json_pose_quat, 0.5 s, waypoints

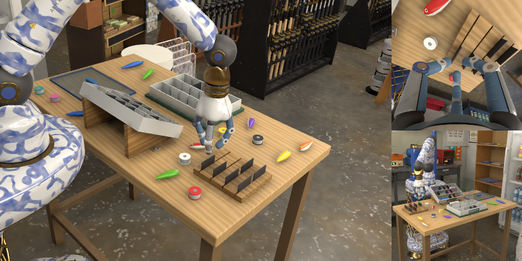R 422 -291 89, 1 0 -100, 2 -100 0, 26, tips 0 -21 147, 18 11 146, -18 11 147. Base. Camera -226 -801 647, 64 56 -53, 68 -73 6
{"arm": {"position": [0.422, -0.291, 0.089], "rotation": [0.002, -1.000, -0.011, -0.005], "gripper": 0.026, "thumb": [0.000, -0.021, 0.147], "index": [0.018, 0.011, 0.146], "middle": [-0.018, 0.011, 0.147]}, "base": [0.000, 0.000, 0.000]}

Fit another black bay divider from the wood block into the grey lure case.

{"arm": {"position": [0.421, -0.291, 0.049], "rotation": [0.002, -1.000, -0.004, -0.004], "gripper": 0.010, "thumb": [0.000, -0.012, 0.147], "index": [0.012, 0.007, 0.146], "middle": [-0.010, 0.006, 0.147]}}
